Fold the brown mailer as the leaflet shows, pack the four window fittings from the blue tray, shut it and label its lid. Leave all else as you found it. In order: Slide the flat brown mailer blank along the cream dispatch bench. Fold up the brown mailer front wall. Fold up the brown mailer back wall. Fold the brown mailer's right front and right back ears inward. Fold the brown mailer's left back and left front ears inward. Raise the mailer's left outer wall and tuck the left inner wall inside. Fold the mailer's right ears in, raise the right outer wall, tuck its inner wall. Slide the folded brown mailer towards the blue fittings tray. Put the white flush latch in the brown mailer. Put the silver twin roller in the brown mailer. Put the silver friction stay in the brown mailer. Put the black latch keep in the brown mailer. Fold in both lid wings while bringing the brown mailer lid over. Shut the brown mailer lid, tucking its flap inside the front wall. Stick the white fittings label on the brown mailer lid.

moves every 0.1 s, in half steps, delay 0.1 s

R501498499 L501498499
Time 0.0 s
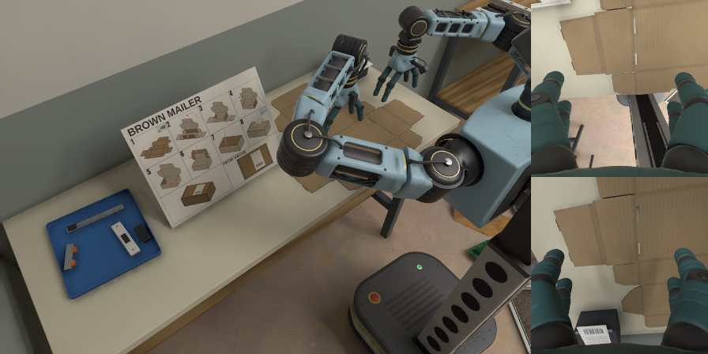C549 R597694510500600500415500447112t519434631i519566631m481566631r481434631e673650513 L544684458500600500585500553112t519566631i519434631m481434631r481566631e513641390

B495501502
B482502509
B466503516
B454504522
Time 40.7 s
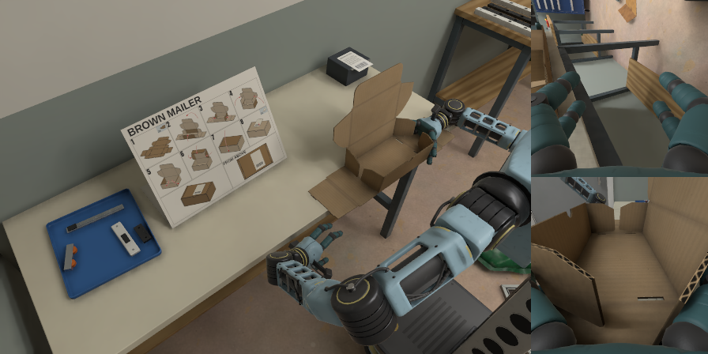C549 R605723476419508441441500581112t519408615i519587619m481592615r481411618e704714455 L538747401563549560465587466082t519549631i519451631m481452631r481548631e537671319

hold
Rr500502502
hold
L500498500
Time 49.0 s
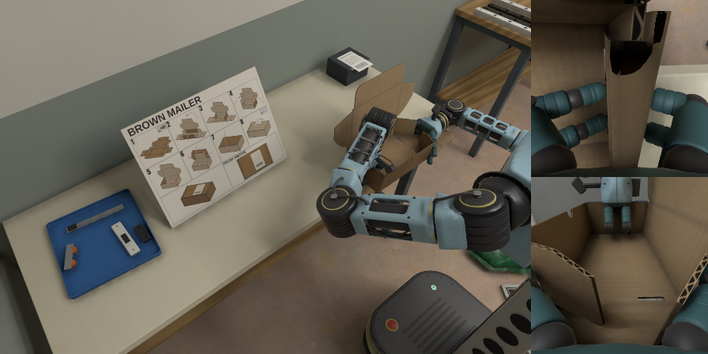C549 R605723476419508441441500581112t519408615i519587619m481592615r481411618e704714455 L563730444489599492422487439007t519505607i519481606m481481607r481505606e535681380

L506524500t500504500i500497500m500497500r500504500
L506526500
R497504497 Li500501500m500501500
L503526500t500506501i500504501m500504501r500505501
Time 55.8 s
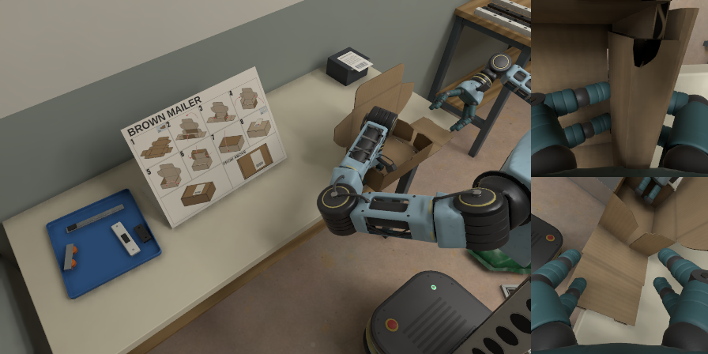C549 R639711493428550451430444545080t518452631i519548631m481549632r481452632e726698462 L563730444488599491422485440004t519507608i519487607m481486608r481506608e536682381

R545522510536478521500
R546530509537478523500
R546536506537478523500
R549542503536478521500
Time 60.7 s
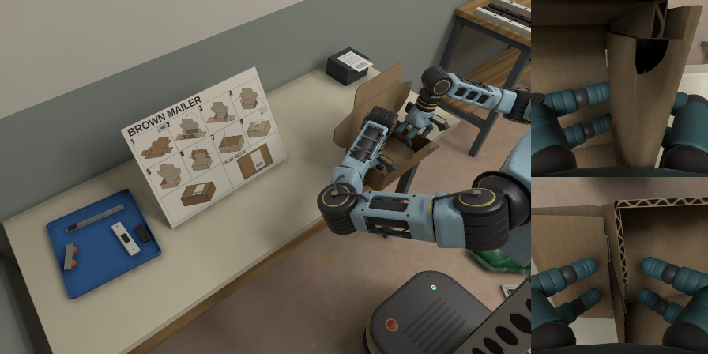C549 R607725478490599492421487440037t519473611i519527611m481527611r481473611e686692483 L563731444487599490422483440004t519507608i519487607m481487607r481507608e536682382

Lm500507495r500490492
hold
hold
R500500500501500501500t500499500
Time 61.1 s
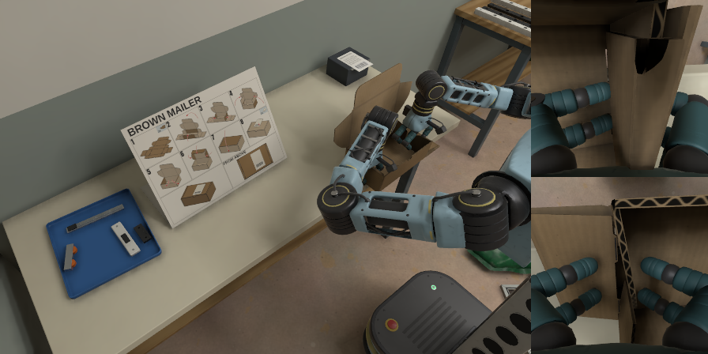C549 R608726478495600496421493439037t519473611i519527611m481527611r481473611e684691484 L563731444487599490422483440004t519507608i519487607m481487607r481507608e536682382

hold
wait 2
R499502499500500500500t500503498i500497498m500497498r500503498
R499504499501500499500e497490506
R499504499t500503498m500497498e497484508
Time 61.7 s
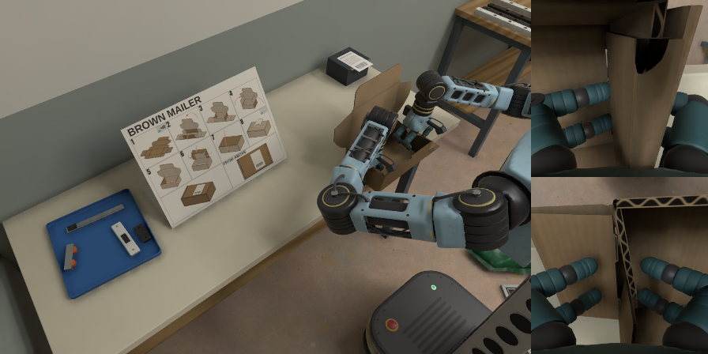C549 R608727478495600496421493439035t519474610i519526610m481526610r481474611e684690484 L563731444487599490422483440004t519507608i519487607m481487607r481507608e536682382

R500504500503498497500t500504499i500496499m500496499r500504499e497482511
R499504501t500505500i500495500m500495500r500505500e496488507
R499502501500498497500t500505500i500495500m500495500r500505500
R499502501500498497500t500505500i500495500m500495500r500505500
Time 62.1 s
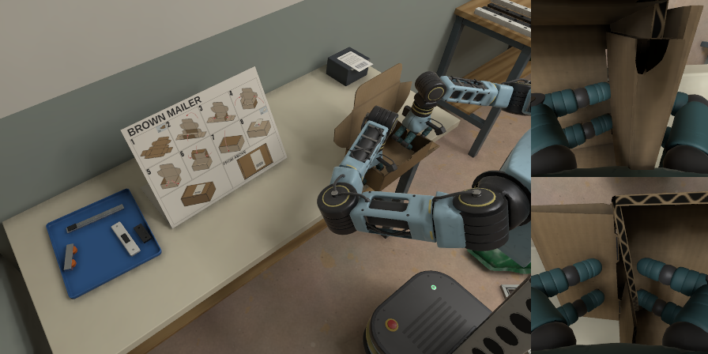C549 R607727479496600497421495439026t519479609i519521609m481521609r481478609e684688486 L563731444487599490422483440004t519507608i519487607m481487607r481507608e536682382

R499502501503498497500t500505500i500495500m500495500r500505500
R497502500503498497500t500505500i500495500m500495500r500505500
R497502500t500505500i500495500m500501500r500505500
R499504501501498499500t500504501i500501500m500501500r500505501
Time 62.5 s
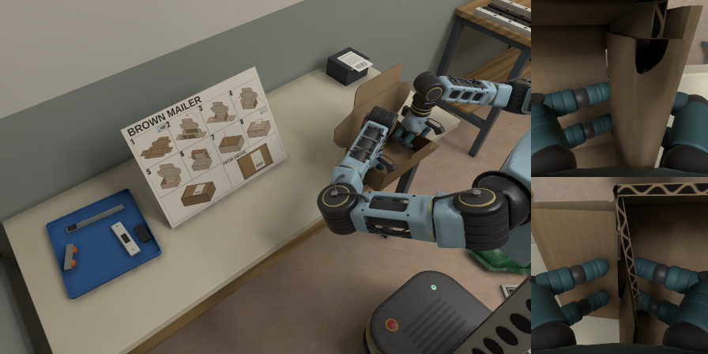C549 R607727479498600498422497438016t519484609i519516609m481517610r481483609e683688486 L563731444487599490422483440004t519507608i519487607m481487607r481507608e536682382

R500504503503498497500t500504501r500505501
Rt500504500r500505500
R499506501t500505500i500500499r500505500
R497506500500500497500t500505500r500505500
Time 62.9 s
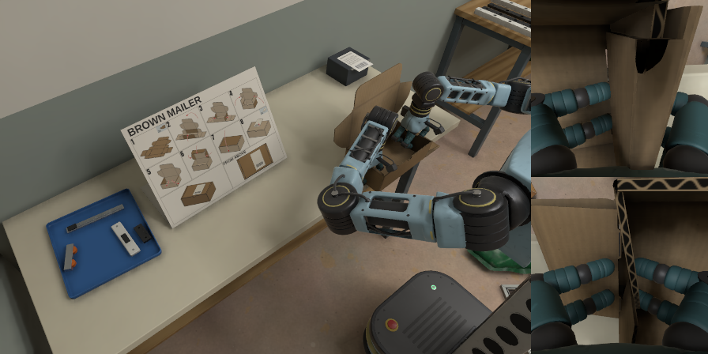C549 R607727479499600500422499437013t519489609i519518610m481519610r481488609e682687486 L563731444487599490422483440004t519507608i519487607m481487607r481507608e536682382

Rt500504501
Rt500504501r500504501
Rt500503501r500504501
Rt500499500m500499499r500500501
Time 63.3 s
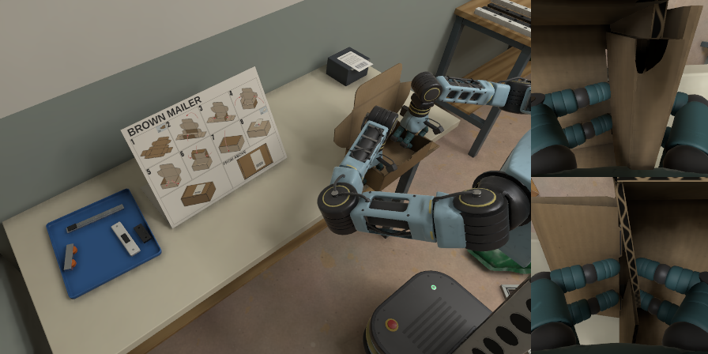C549 R607727480500600500422500437008t519495608i519519610m481519610r481493608e682687486 L563731444487599490422483440004t519507608i519487607m481487607r481507608e536682382

Rt500503497i500490494m500490494r500507495 Lt500495496i500508496m500507496r500489491
R499508499504500496500t500507493i500483488m500483488r500512489
R500512500510500488500t500507495m500485490r500511491e481484506
R504516502515500481500t500504498i500490494m500490494r500506497e471472510
R506518503519500477500t500501501i500495498m500495498r500503500e464464511
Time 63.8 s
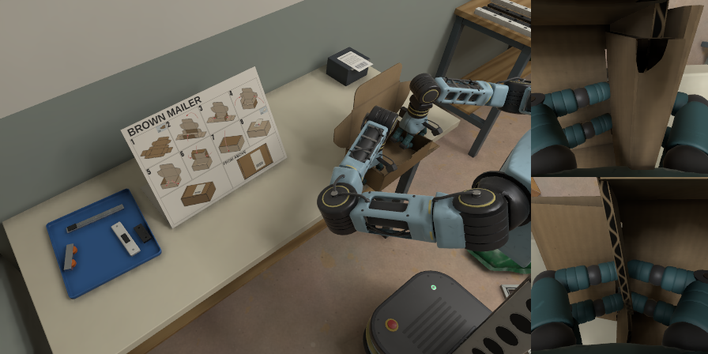C549 R607728479504600503422505437000t519498604i519512605m481512605r481498603e679685487 L563731444487599490422484440004t519507608i519486607m481487607r481507608e536682382

R507518504516500479500t500500502i500496499m500496499r500502501e469472507
Ri500497500m500497500r500501501e479484503
R507518504m500497500
R507518504502500496500t500499502i500497500m500498500r500500502
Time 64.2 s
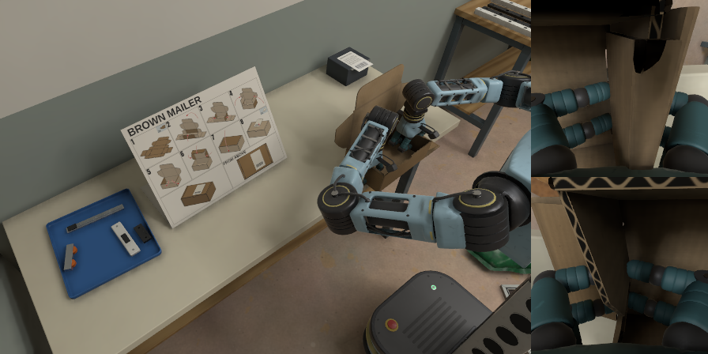C549 R607729480513598511423517438000t519498604i519513606m481513606r481498604e674681488 L563731444487599490422483440004t519507608i519486607m481487607r481507608e536682382

Ri500498500
hold
Ri500498500m500499500r500500502
R507520504t500500501i500499500r500500501
R507522504t500499500i500501500m500501500r500499500e504498502
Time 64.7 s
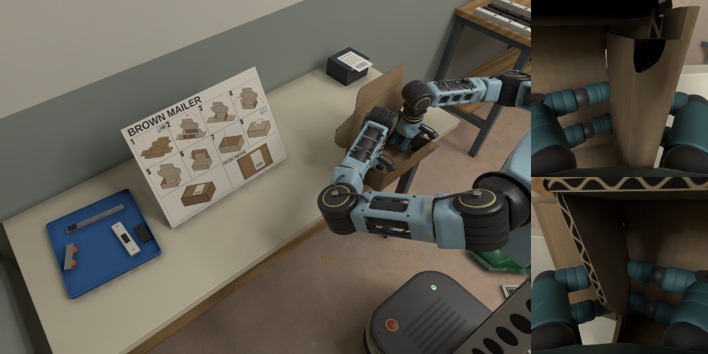C549 R607729480514598512424518438000t519498604i519513605m481513606r481498603e674681488 L563731444487599490422483440004t519507608i519486607m481487607r481507608e536682382

R506524503t500496501i500503501m500503501r500496501e504492504
R506524503t500494502i500504501m500505501r500494502e501490504
R506522503t500486505i500506502m500506502r500487506e503494503
Rt500483507i500507503m500507503r500484508
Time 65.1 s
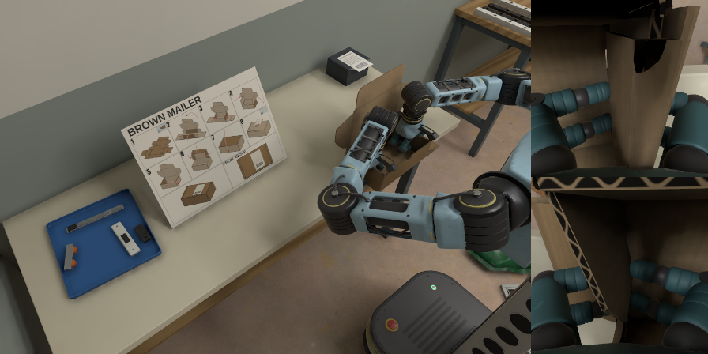C549 R607730479515598511424519438005t519497603i519518606m481518606r481495601e674679488 L563731444487599490422483440004t519507608i519486607m481487607r481507608e536682382

R508518506t500481508i500507504r500483510
Rt500482507i500504503m500502503r500484509
Rt500483507i500504503m500502503r500487507
Rt500499503i500500501m500499501r500498503
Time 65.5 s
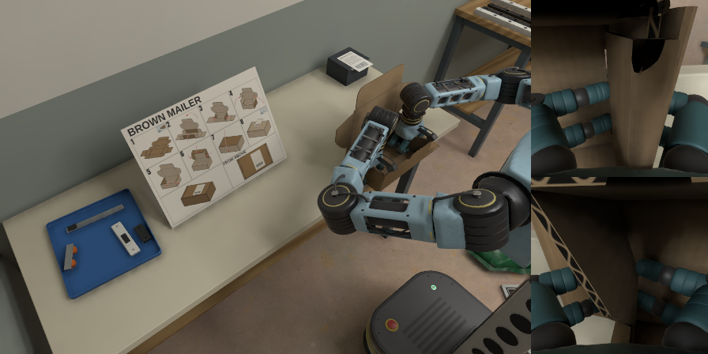C549 R607730480515598512424519438024t519482608i519522608m481522608r481483607e674679489 L564731444487599490422483440004t519506608i519486607m481487607r481507608e536682382

Rt500507499i500496499m500496499r500505499
Rt500509498r500507498
R503508500496500504500t500510497i500492497m500492497r500509496
R496488496493500510500t500510496i500489494m500489494r500511494
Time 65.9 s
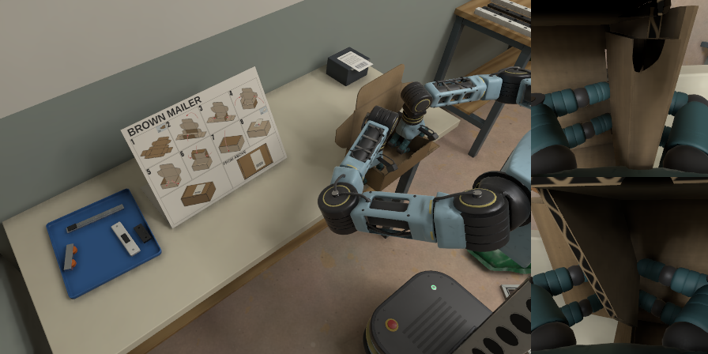C549 R608730480515598512424519438021t519484607i519521607m481520608r481485607e674679489 L564731444487599490422483439004t519506608i519486607m481487607r481507608e536682382

R492466491488500517500
R490442490485500519500t500506498i500491496m500492495r500506497
R495422491485500519500t500503500i500496500m500497499r500502501
R502408496487502515500t500501502i500500502m500500502r500499504
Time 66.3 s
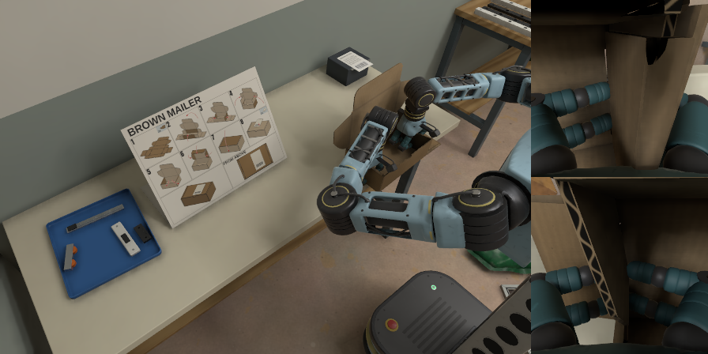C549 R606725479507600505423508437003t518493604i519512604m481512603r481494602e678677490 L563731444487599490422484439004t519507608i519486607m481487607r481507608e536682381

R507414502490510512500t500499503i500501502m500502503r500498504e521456516
R511436503491526508500t500491504i500503504m500504505r500490506e519458515
R511460506493538504500t500491503m500504504
R508480503494532503500i500500502m500502503r500492503
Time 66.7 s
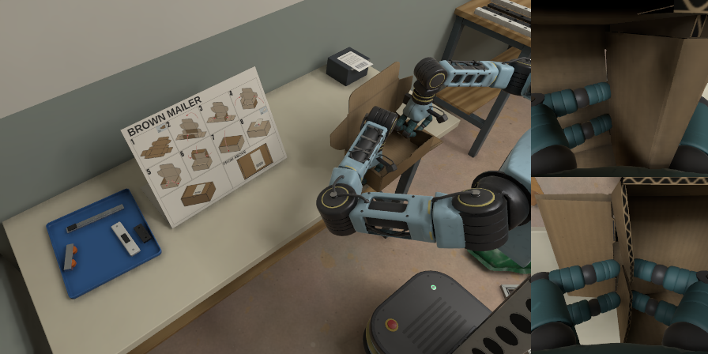C549 R607713479500600500418500443011t519490608i519517609m481517609r481490607e681672492 L564731444488599491422485440004t519507608i519486607m481486607r481507608e536682381

Rm500499501
Ri500499499m500498499
Ri500499499
Rm500498498
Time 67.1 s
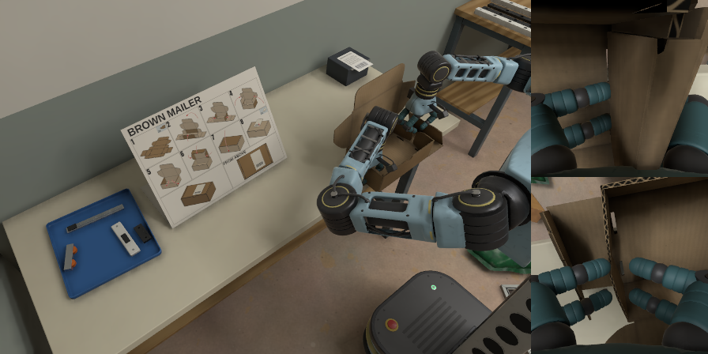C549 R607711479499600497412498453015t519485609i519516610m481517611r481484609e682671492 L564731444488599490422484440004t519507608i519487607m481486607r481506608e536682381

L500500497
hold
hold
hold
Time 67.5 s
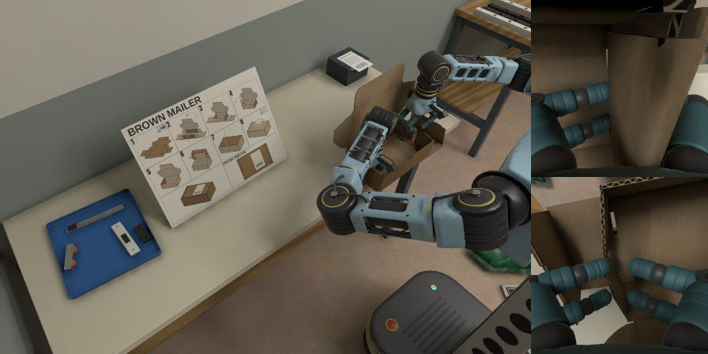C549 R607711479499600497412498453015t519485609i519516609m481516609r481484609e682671492 L564731444487599490422484440004t519507608i519487607m481486607r481506608e536682381

hold
R500498497501496499500 L500502497
L499506496
R504496499500508500500
R506496500497526500500
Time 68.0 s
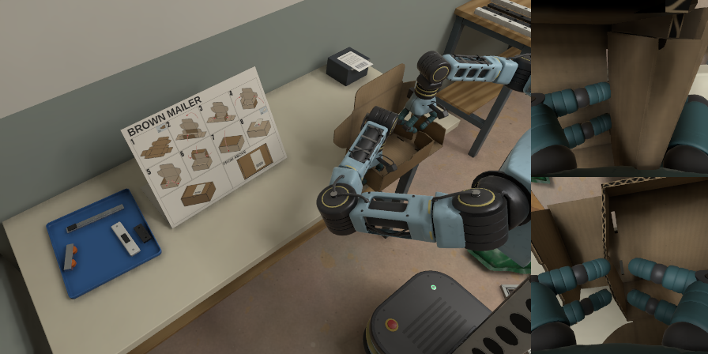C549 R607711479500600498412499452015t519485609i519516609m481516609r481484609e681671492 L564731444487599490422484440004t519507608i519487607m481486607r481506608e536682381

R507494502496540501500
R508492503494548500500
R508492503494548500500
R508492503494550500500
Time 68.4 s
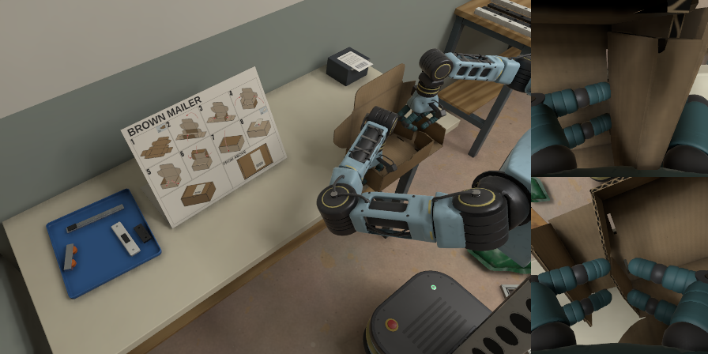C549 R609710480499600495403498475015t519485609i519516609m481516609r481484609e683672492 L564731444487599490422484440004t519507608i519487607m481486607r481506608e536682381

R507494502493550501500
R507494502493550501500
R507494502493548501500
R507492504496548501500
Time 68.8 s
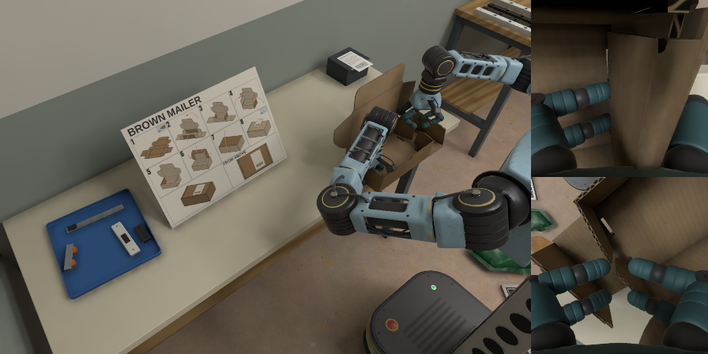C549 R610709480496600492400496503015t519485609i519516609m481516609r481484609e686672492 L564731444487599490422484440004t519507608i519487607m481486607r481506608e536682381

R508492503496548501500
R508492503494550500500
R508492503494550500500
R507492502494550500500
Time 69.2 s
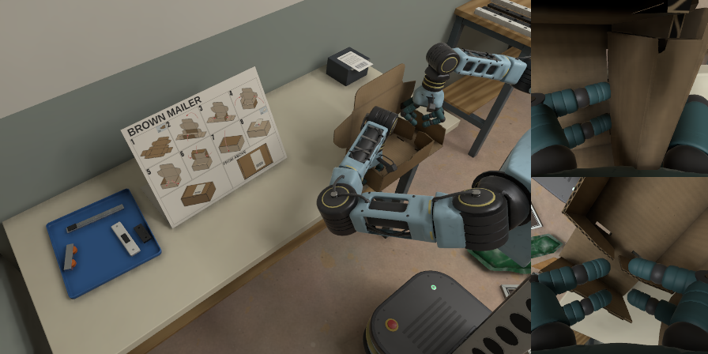C549 R611708481493599490405497531015t519485609i519516609m481516609r481484609e688673492 L564731444487599490422484440004t519507608i519487607m481486607r481506608e536682381

R507494502494548500500
R506494503493548501500
R507494504493550501500e517494501 Lt500494495m500507497
R507492504493550501500
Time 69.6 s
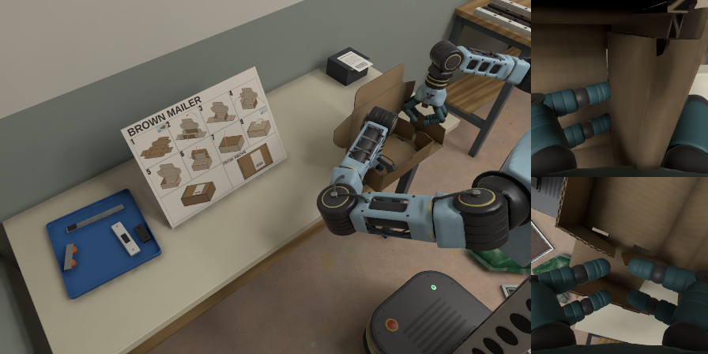C549 R612707482490599489417498556015t519485609i519516609m481515609r481484609e691673492 L564731444487599490422484440004t519507608i519487607m481486607r481506608e536682381

R508492503496550501500
R507492502496546501500
R506494500497532500500
R503496500497518500500
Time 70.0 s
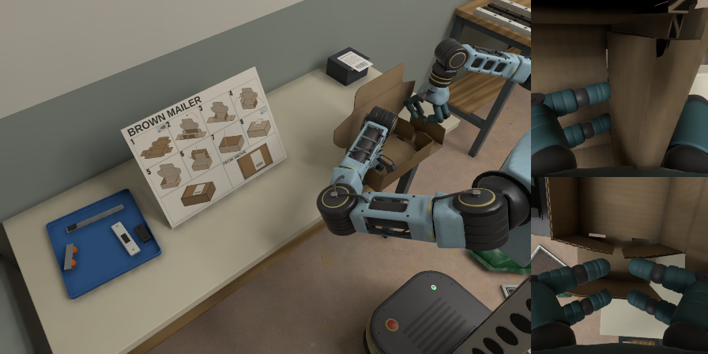C549 R613706483487599489435499576015t519485609i519516609m481515609r481484609e694672492 L563731444487599490422484440004t519507608i519487607m481486607r481506607e536682381

hold
hold
hold
R500504497503502497500t500494500i500506500m500506500r500494500 Lt500493494i500510494m500509495r500489490
R503508497506504495500t500485506i500515506m500515506r500485506 Li500511493m500511494r500488488
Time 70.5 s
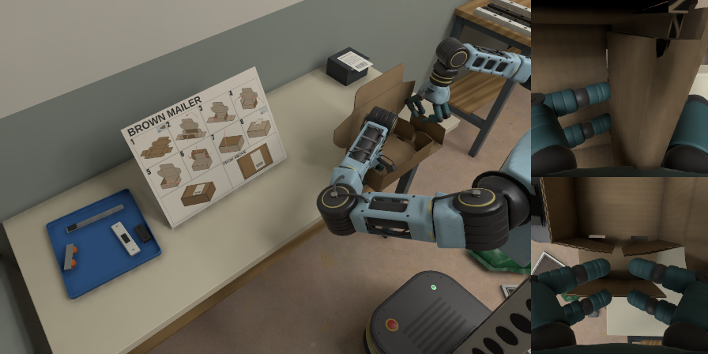C549 R614706483487598489437500578015t519484609i519516609m481515609r481484609e694672492 L563731444487599490422484440004t519507608i519487607m481486607r481506607e536682381

R504512496507504490500t500476516i500527520m500527520r500473520 Lt500492493
R503514497507504490500t500466521i500534521m500535521r500466521
R499526496506502492500
R495538494504502493500
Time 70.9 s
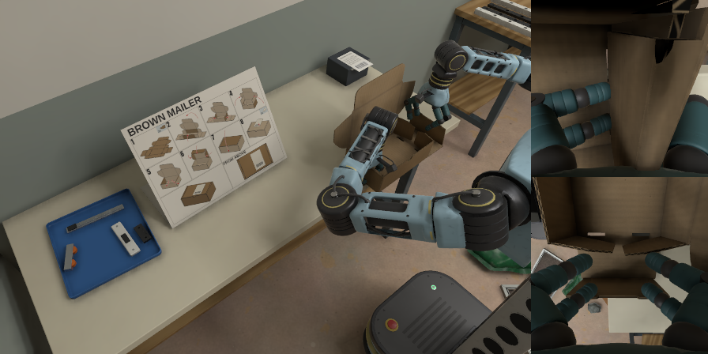C549 R614708483491599493439500579073t518454628i519544628m481544628r481456628e693673492 L564731444487599490422484440003t519506608i519487607m481487607r481506607e536682381

R479538484501500499500i500509501 L500504497500502500500
R464536473496500501500i500508501 L500504497500502500500e497490503
R452536466491500503500i500508501 L499504499499502501500e496486504
R445536461489502502500i500509501 Le494482505
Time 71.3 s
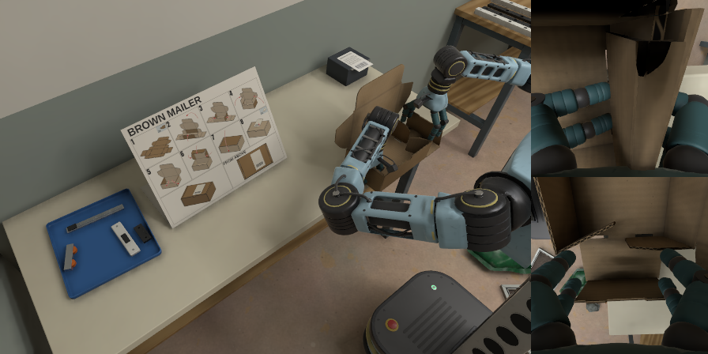C549 R611710480487599495438496579088t517447631i519552630m481555631r481446631e690674491 L564731444486598489422482440003t519506608i519487607m481487607r481507607e536681382

R448532461487502501500t502498499 L499504499499502501500
R453508462491502505500t501497499 L499504499500500503500
R467502470 L500504497
R482500484497500503500 L500504497499500501500
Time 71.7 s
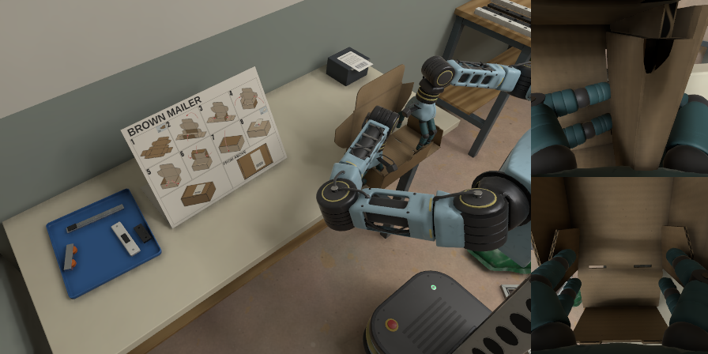C549 R603715474486598490439500579094t519446631i519557632m481555631r481446631e684678490 L563731444484598489422481440003t519506608i519487607m481487607r481507607e535679383

Ri500502500
Ri500502499
Rt500497500
hold
